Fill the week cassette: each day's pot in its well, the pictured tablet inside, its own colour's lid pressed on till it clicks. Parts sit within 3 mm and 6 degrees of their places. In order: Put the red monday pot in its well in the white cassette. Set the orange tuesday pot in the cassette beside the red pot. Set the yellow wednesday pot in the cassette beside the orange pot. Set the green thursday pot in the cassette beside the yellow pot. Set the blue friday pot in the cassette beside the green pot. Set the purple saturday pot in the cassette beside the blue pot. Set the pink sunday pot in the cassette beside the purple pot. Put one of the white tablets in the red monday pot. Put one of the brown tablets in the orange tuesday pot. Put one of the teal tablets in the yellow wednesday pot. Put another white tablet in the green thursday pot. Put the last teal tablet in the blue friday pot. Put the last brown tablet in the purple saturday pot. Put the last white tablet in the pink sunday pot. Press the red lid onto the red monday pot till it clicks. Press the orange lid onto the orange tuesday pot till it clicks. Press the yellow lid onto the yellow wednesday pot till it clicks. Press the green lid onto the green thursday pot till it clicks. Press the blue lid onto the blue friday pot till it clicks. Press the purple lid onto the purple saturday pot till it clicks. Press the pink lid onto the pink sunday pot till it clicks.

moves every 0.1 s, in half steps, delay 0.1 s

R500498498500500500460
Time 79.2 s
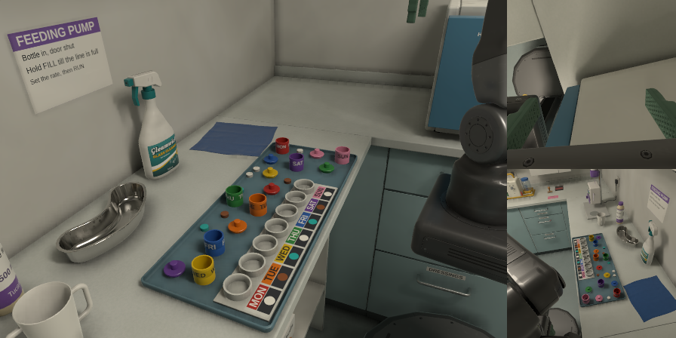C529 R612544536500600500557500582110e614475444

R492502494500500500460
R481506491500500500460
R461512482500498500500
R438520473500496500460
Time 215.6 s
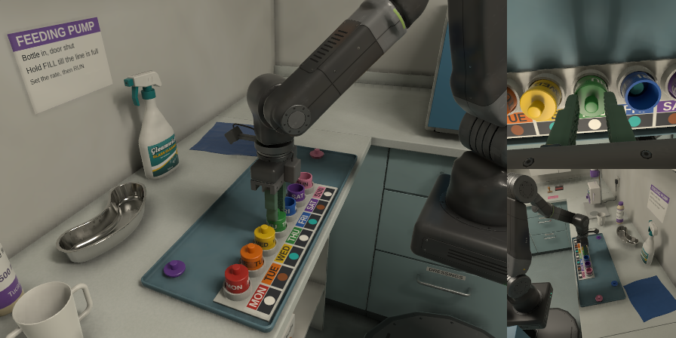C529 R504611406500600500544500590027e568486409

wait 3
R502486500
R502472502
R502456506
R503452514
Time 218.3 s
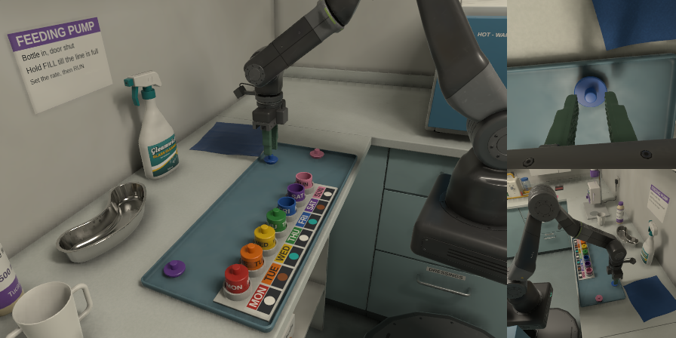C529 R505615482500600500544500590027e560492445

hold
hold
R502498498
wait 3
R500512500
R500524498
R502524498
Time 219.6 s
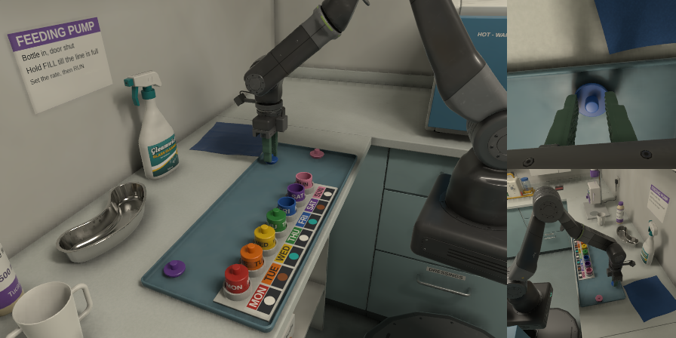C529 R505620481500600500544500590027e557494446

R502498500500500502484
hold
hold
hold
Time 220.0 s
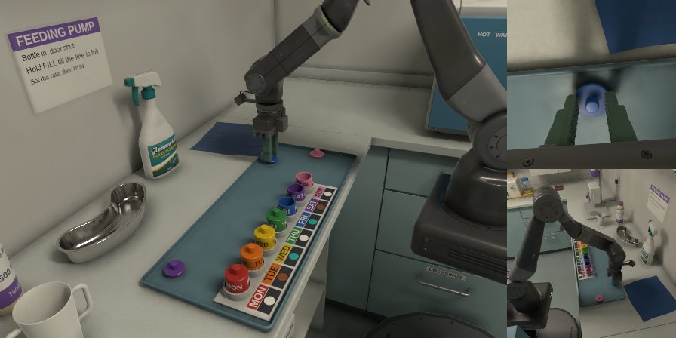C529 R505620481500600500544500590023e558494446

hold
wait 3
R504488496
R503476490
R504464468
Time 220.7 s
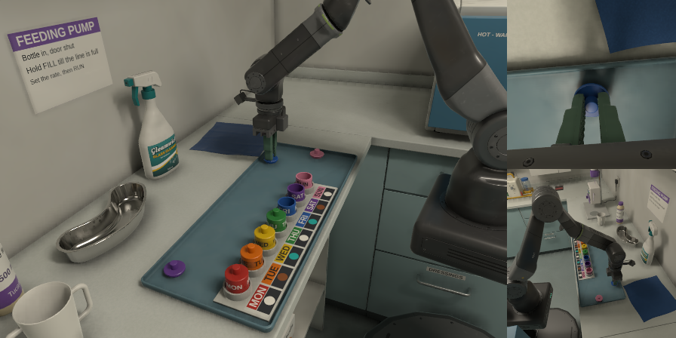C529 R505618481499600500545500590013e558493445

R507458442
R508462417
R511472403
R511480397
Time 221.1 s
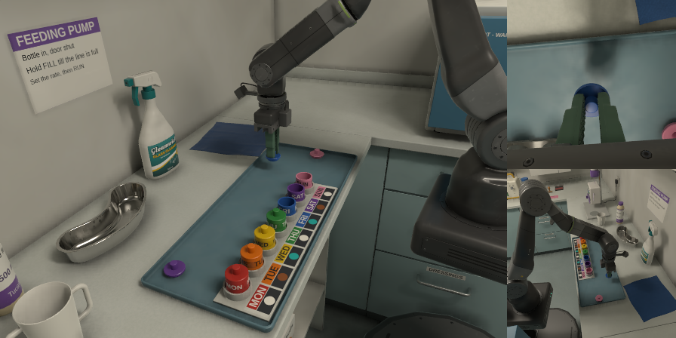C529 R506611467499600500544500590013e564488438

R511484397
R511486397
R510486395
R510486395
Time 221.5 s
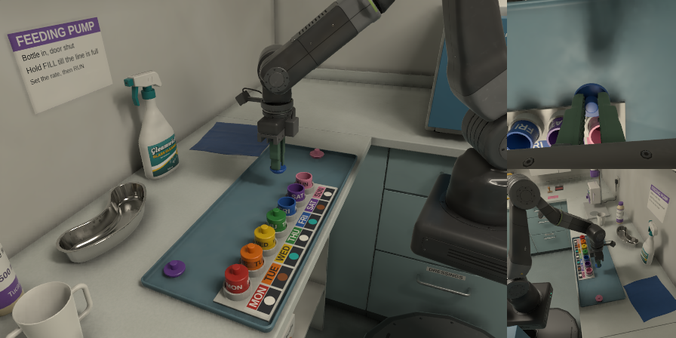C529 R508607445499600500545500590013e570484427

R511486397
R511492407
R510500419
R507510446
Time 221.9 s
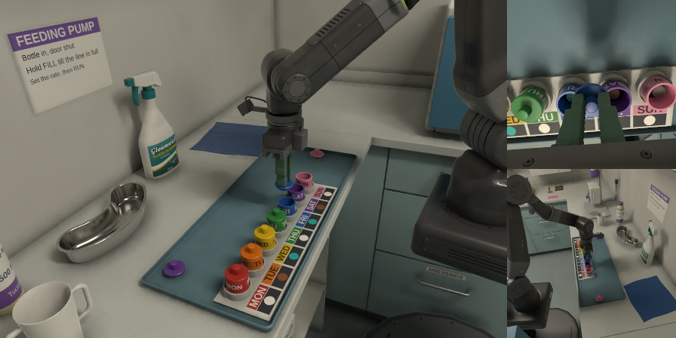C529 R510606424499600501545500590013e575482418

R505514472
R501510490
hold
hold
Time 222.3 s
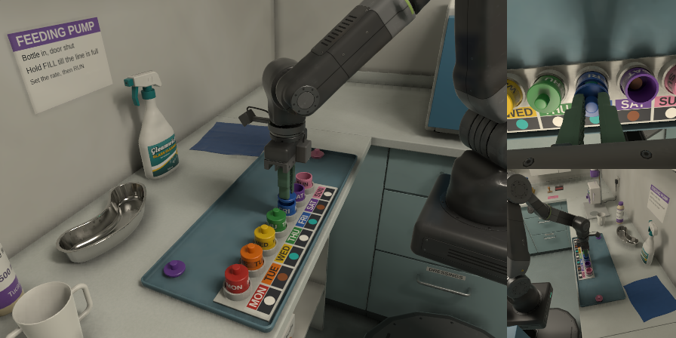C529 R510608418500600500545500590013e575482415

hold
hold
hold
R502498504
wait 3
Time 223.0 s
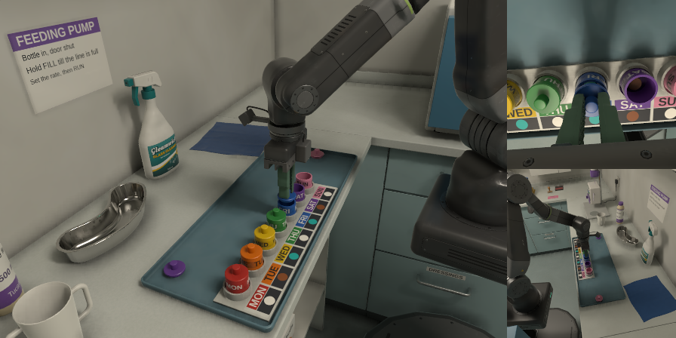C529 R510608418499600500545500590013e575482415

R502506500
R502512500
R502514502
R502514502
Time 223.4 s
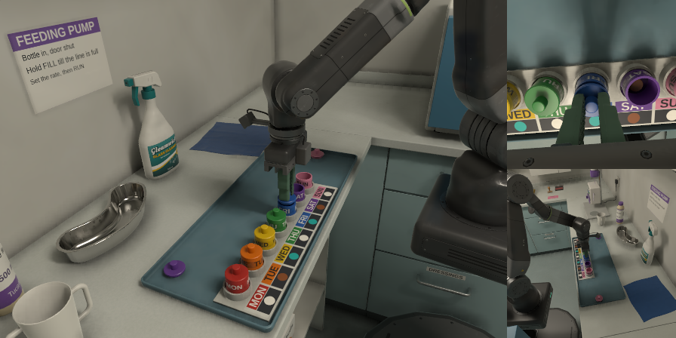C529 R510609418500600500544500590013e574483415

R502516502
R502516500
R502520500
R502522502
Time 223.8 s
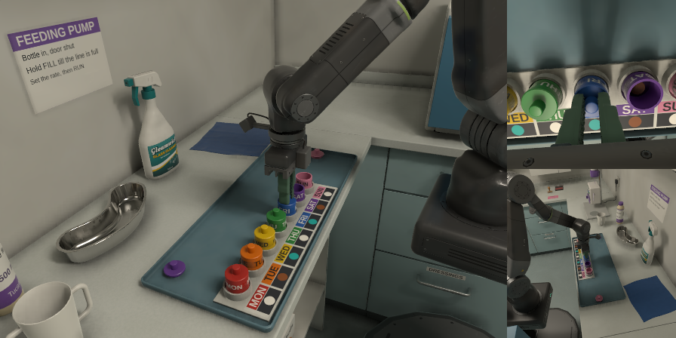C529 R510611418499600500544500590013e572483414

R502522502500500498500
hold
hold
R502510502
R502500502500500500514
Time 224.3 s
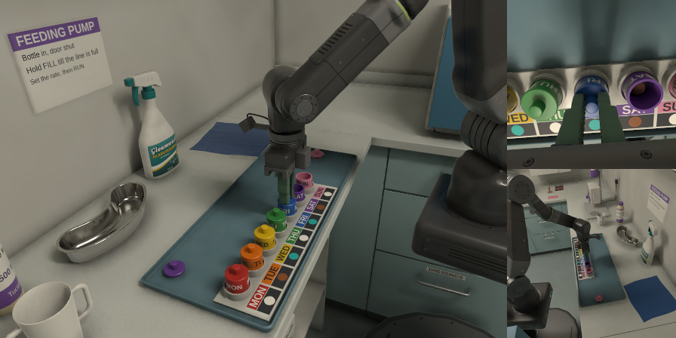C529 R510611418500600500544500590013e571484414

R502498502
hold
hold
hold
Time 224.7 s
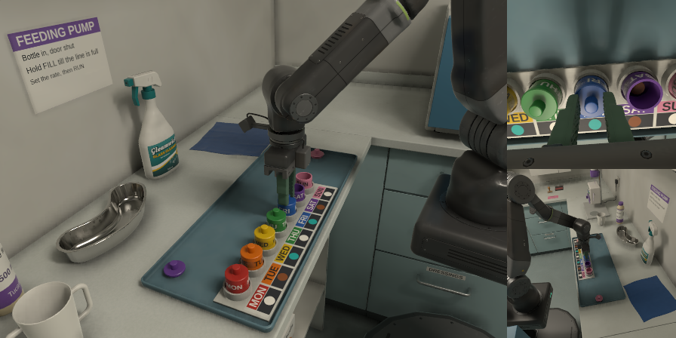C529 R510611418500600500544500590027e572483414

hold
R502486500
R500470500
R498456498
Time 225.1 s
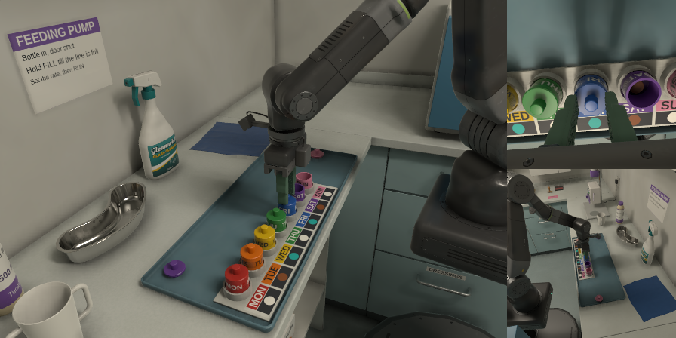C529 R510609418500600500544500590027e573483415

R492454494
R471472480
R450496465
R429512452
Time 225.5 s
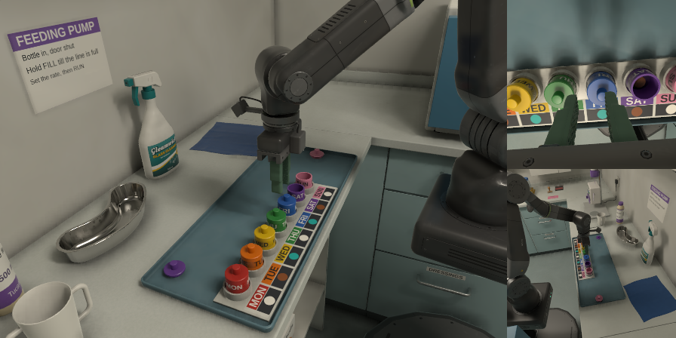C529 R506602415500600500544500590027e576481415

R417518444
R413520439
R413520439
R411518439
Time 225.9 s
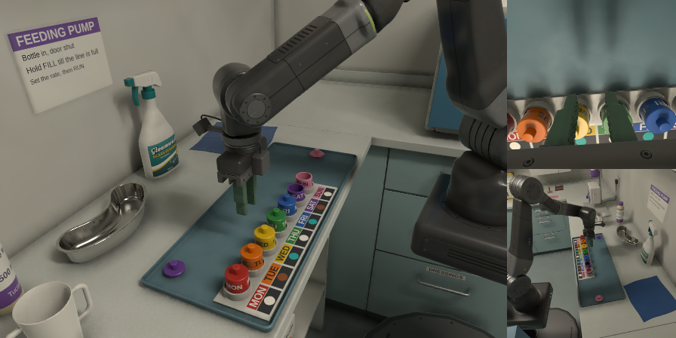C529 R488606403500600500544500590027e563489408

R411518439
R411518437
R415518440
R427516448
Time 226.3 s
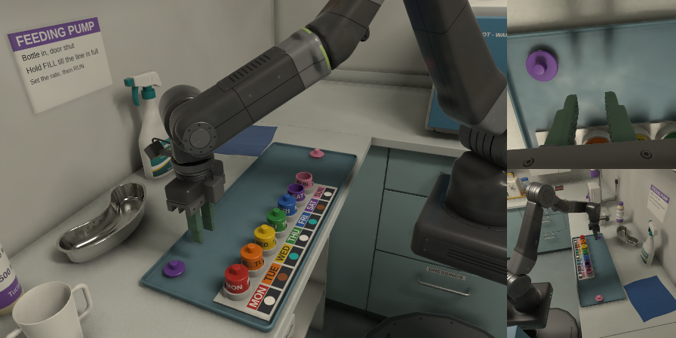C529 R468610389500600500544500590027e548502400

R442514459
R465514476
R487514491
R498508498
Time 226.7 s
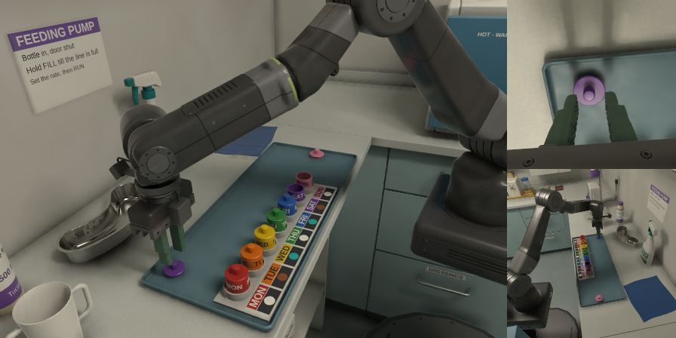C529 R457614382500600500544500590027e539513395

hold
hold
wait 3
R504496500
hold
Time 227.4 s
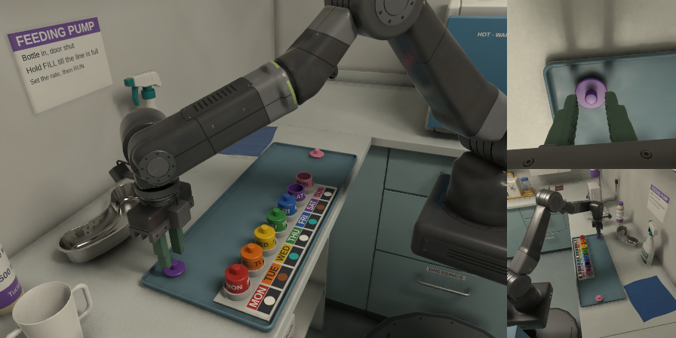C529 R457615382500600500544500590027e538514395

hold
hold
R504512500
R504522500
R502524500
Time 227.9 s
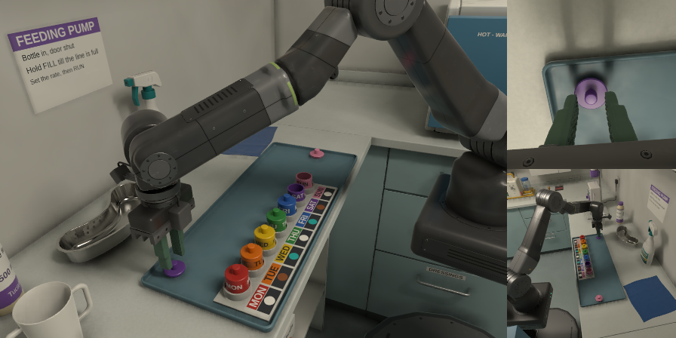C529 R457617382500600500544500590027e538514394

R502516500
R502508500
hold
hold
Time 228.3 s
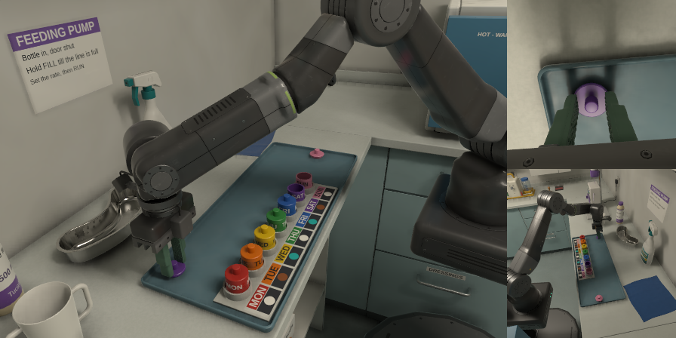C529 R457620381500600500544500590027e537516394

R502498502500500500484
hold
hold
R504498500
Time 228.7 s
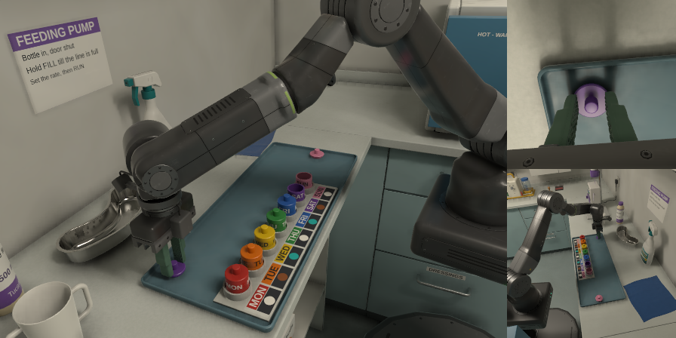C529 R457620382500600500544500590027e537516394

hold
hold
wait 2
R504484502
R510472507
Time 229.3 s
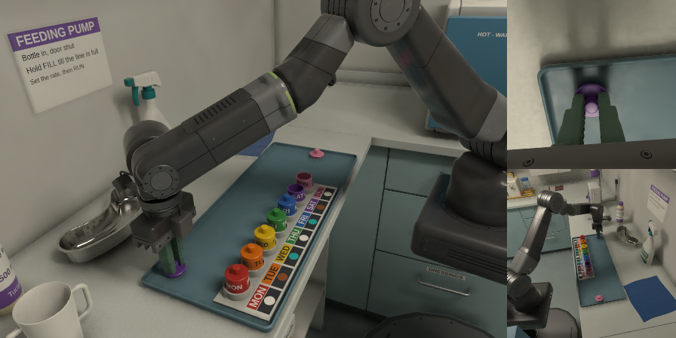C529 R457620381500600500544500590013e537516394

R531458524
R552454543
R571458558
R582470566
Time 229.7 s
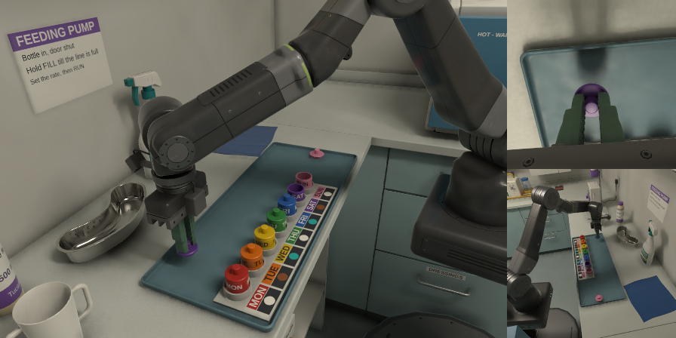C529 R464611388500600500544500590013e543508397

R586476570
R586478572
R586480572
R588480571
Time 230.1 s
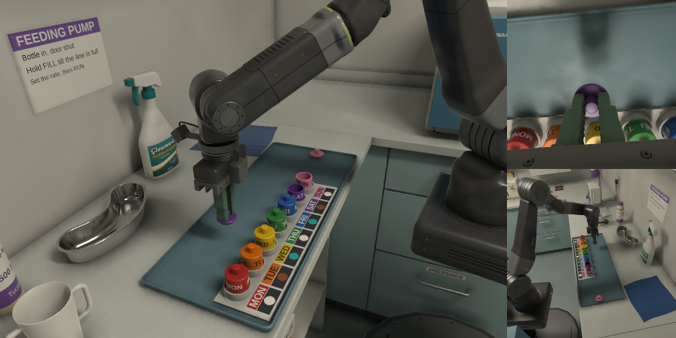C529 R482607403499600500544500590013e556494406

R588480569
R586480570
R586482572
R584488572
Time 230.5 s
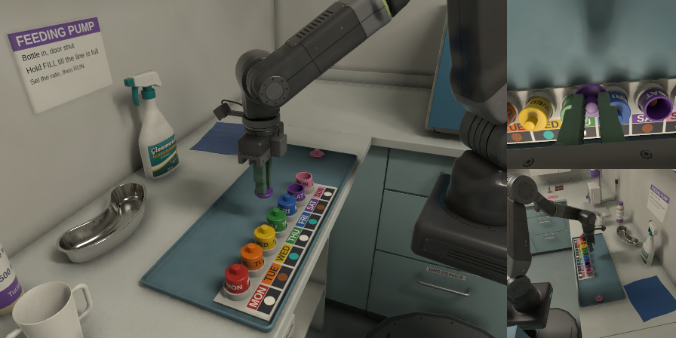C529 R501603418499600500544500590013e570485414

R578504564
R563520551
R540528532
R517528515
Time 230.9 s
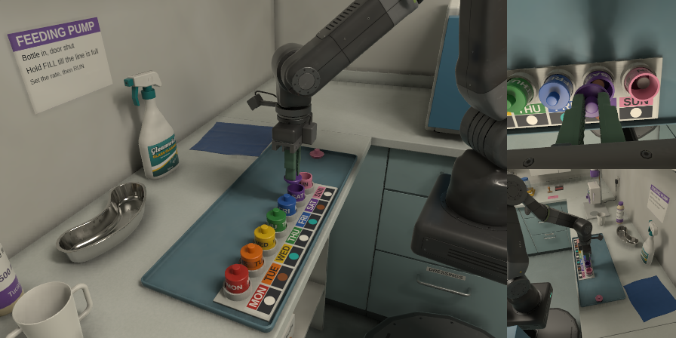C529 R516605430500600500544500590013e580480420

R506518504
hold
R502498500
hold
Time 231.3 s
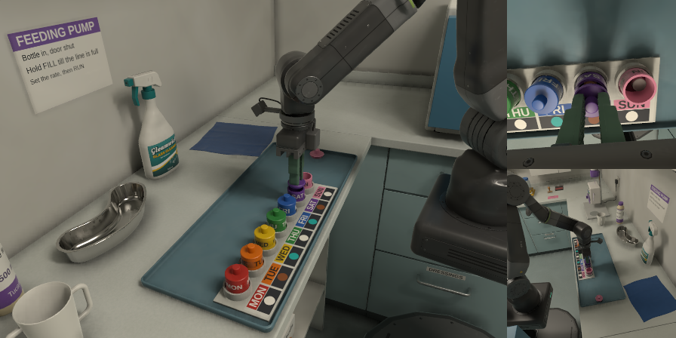C529 R517608431500600500544500590013e578480420

hold
hold
hold
R500500500
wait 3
R502504500
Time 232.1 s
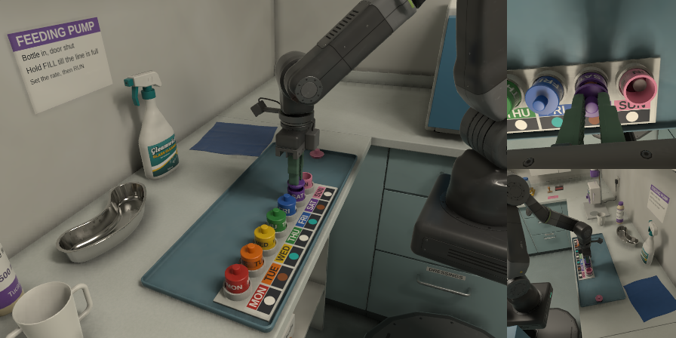C529 R517608431500600500544500590013e578480420

R502510500
R502514500
R502514500
R502514502
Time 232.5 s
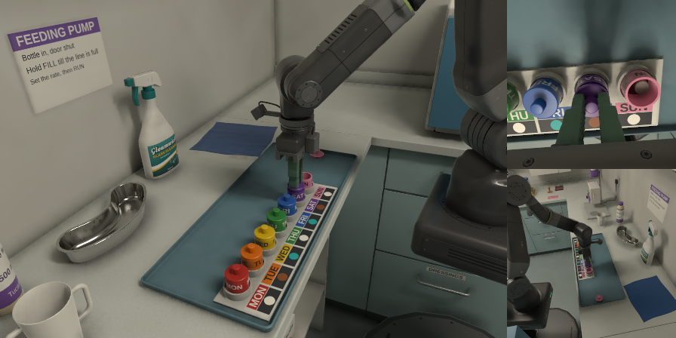C529 R517610431500600500544500590013e576481420

R502516502
R502520502
R502522502
R502522502
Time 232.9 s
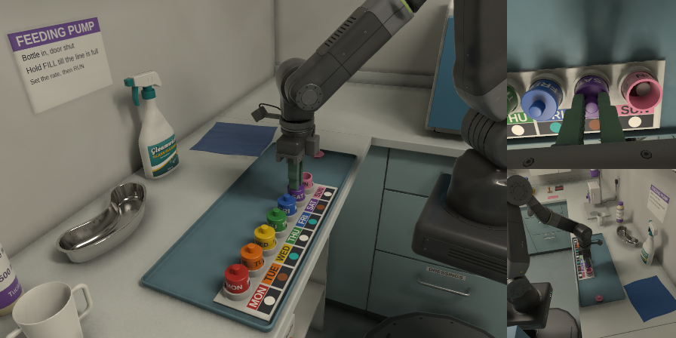C529 R517611431499600500544500590013e575482420

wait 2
R502510500
R502500500500500498514
R502498500
hold
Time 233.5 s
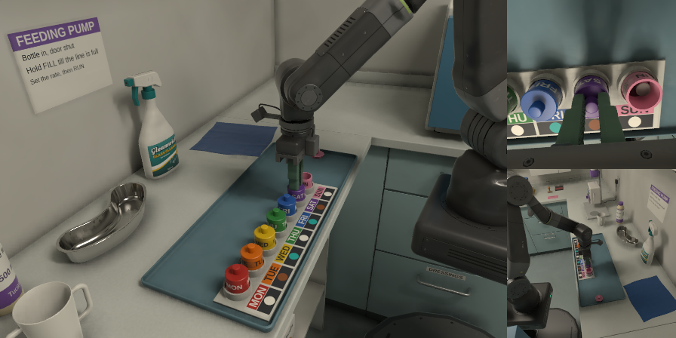C529 R517611431500600500544500590013e575482420

hold
hold
hold
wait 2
R502486502
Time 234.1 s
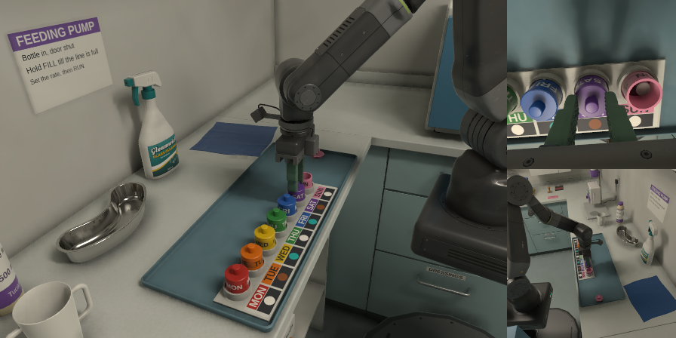C529 R517611431500600500544500590027e575482420

R502470502500502502500
R504458504500512502500
R506456506500522500533
R515472517500530500500
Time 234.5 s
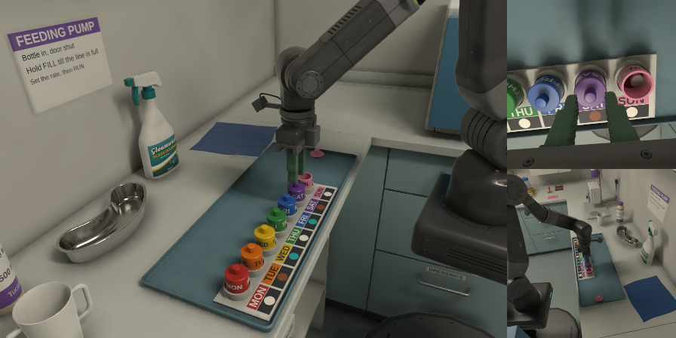C529 R517605431500600500549500587027e579480420

R526494529500534500500
R534508536500536500500
R536512536500538500500
R534514536500538500500
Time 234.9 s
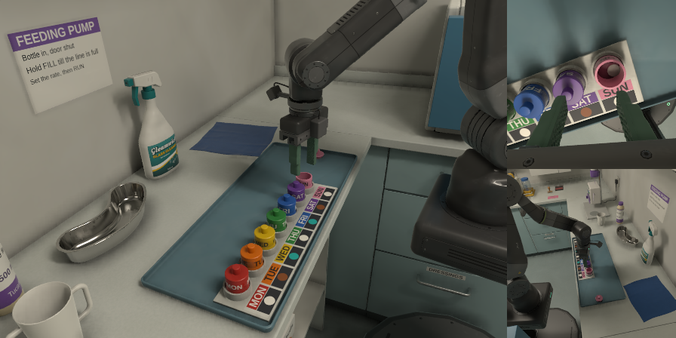C529 R522604437500600500570500572059e584478423

R534514538500538500500
R534514538500538500500
R532516534500536500500
R523518523500526500500
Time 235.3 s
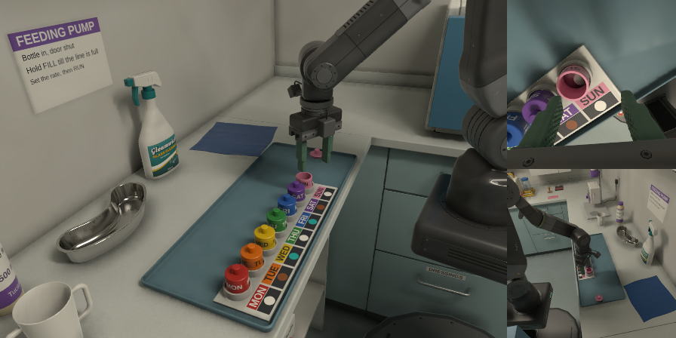C529 R529607445500600500587500549060e586477425

R513516511500514500500
R504510504
hold
hold
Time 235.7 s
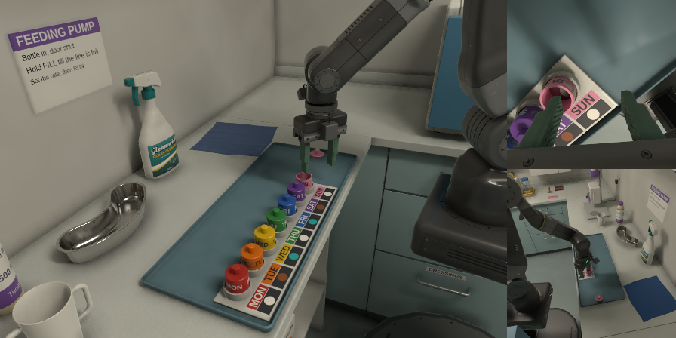C529 R532610447500600500592500540060e585478427

hold
R502512500
R502524498
R500532498
R500534500
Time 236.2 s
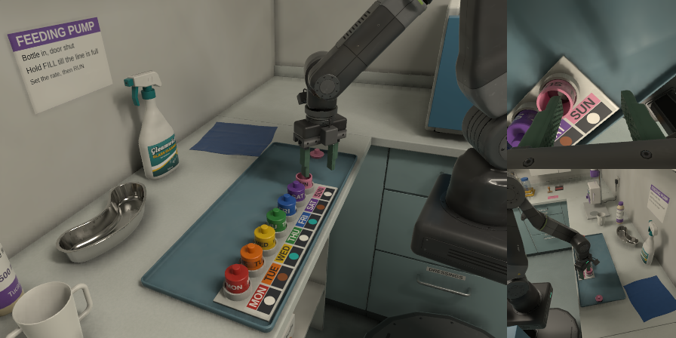C529 R532613447500600500591500540060e582479427

R502526502
R502516500
R502508500
hold
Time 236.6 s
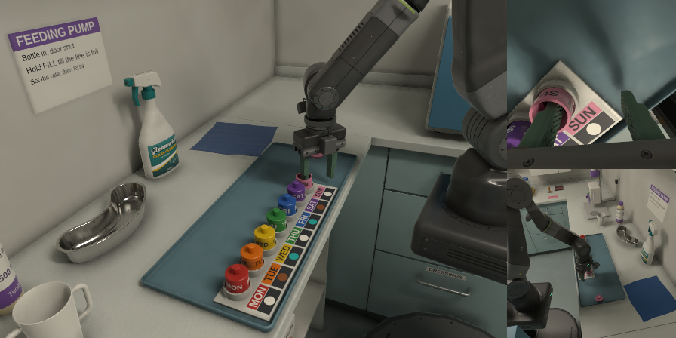C529 R531618447500600500591500540060e577481427

R500500498
R496500496
R494500494
R494500496
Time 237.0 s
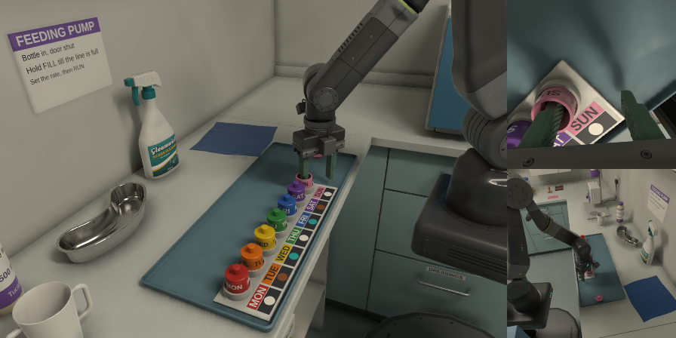C529 R531618447500600500591500540060e576481427

R496500498
hold
R502494500
R502486500
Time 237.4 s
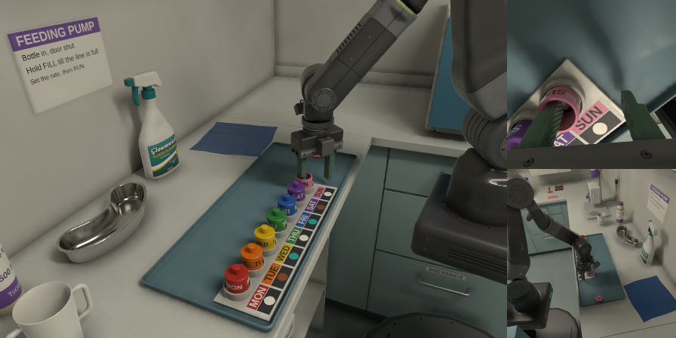C529 R530618446500600500591500541060e575481427

R502478500
R502474500
R500460500
R496450500
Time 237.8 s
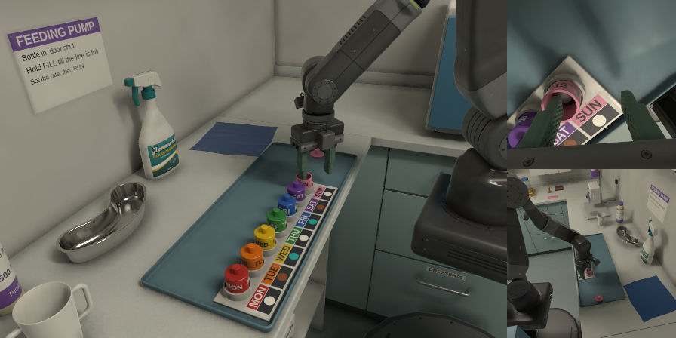C529 R530613446500600500591500541060e579480427

R480454497
R464466494
R464482494
R474492497
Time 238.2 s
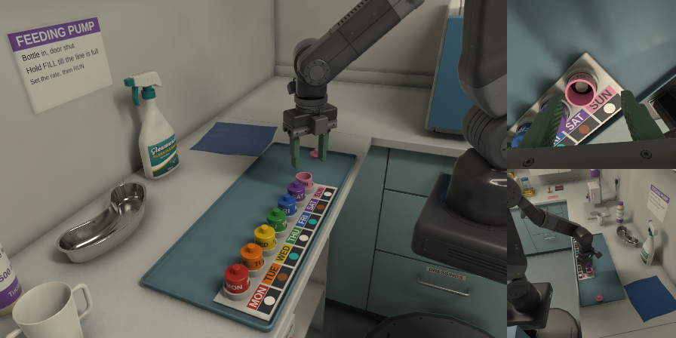C529 R524605445500600500591500541060e585478426

R488496499
hold
hold
R505502510500496500500
R509504524500488500467
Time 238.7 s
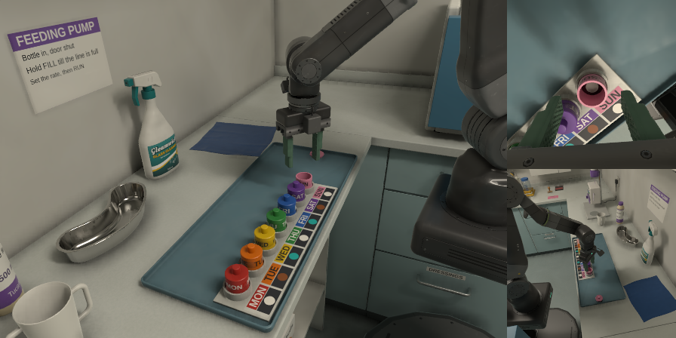C529 R522604445500600500591500540060e583478426

R516508543500480500500
R523512559500472500500
R528514567500468500500
R528514571502466500500
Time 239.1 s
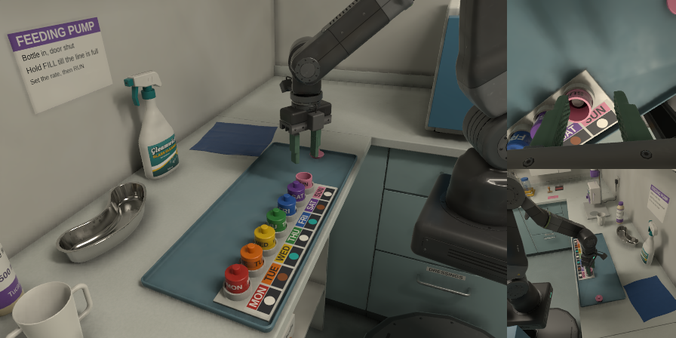C529 R525606453500600500585500553034e582479429

R528514571502464500500
R528514571500464500500
R526514571500466500500
R526514569502466500500
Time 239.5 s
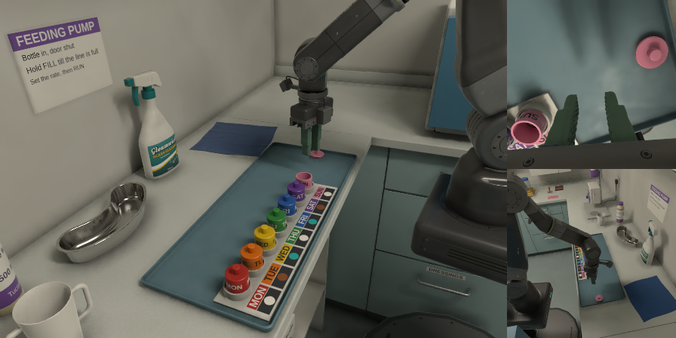C529 R531609468500600499568500573027e581480436

R526516567502466500500
R525516561502468500500
R518516545500478500500
R511514525500490500500
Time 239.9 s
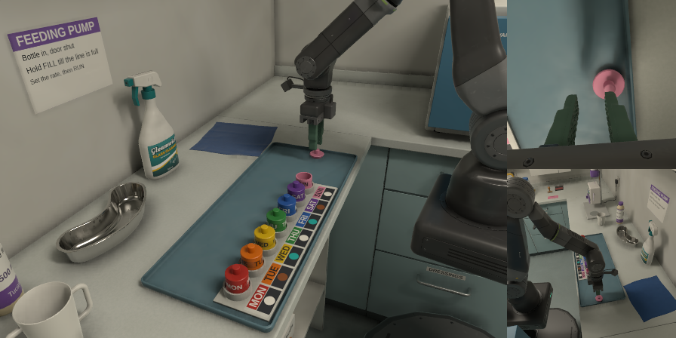C529 R536613483500600500548500588027e578482444

R505508512
R502502502
hold
hold
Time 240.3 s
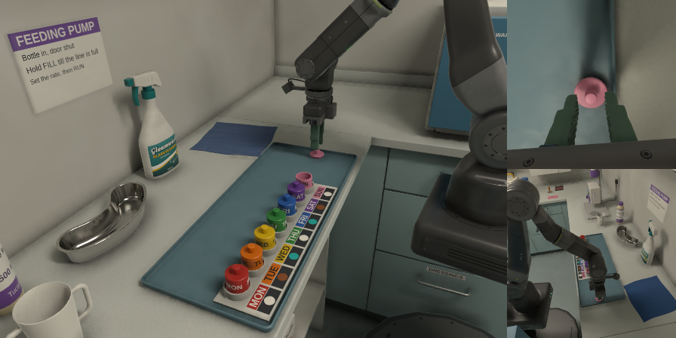C529 R537615487500600500544500590027e577483446

hold
hold
hold
R502498498
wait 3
R502512498
R502522498
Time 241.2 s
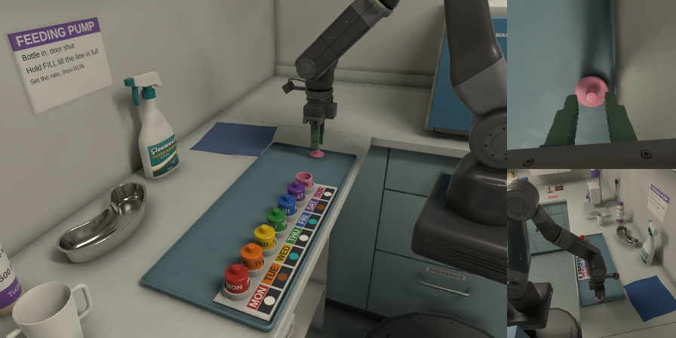C529 R537615486500600500544500590027e577483446

R500522500
R500514500
R502508498
hold
